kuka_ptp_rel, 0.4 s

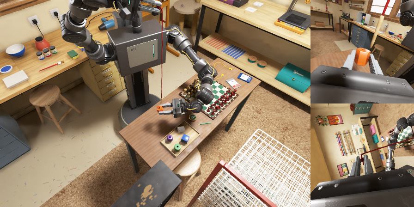R joints 149 20 -104 47 -21 76 -151, 499 -71 760, 11 93 -36, 3 -37 -93, 12. L joints 69 16 -61 72 -63 44 38, 519 -59 162, -42 -89 -16, -90 43 0, 39. Torso joints 619. Base. Camera 1095 -357 1064, -56 25 -79, 43 90 -1

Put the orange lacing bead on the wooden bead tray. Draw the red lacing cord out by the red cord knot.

R: GRIP(0.0)
L: GRIP(29.3)
